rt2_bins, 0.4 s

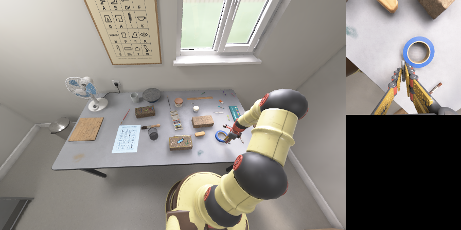R 441 -295 77, 0 -1 -100, 77 -64 0, 10. Base. Head -3 53. Camera 50 184 993, 60 -3 -80, -5 -100 0

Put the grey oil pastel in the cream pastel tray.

0 188 199 141 127 129 165 241 128 128 128 128 128
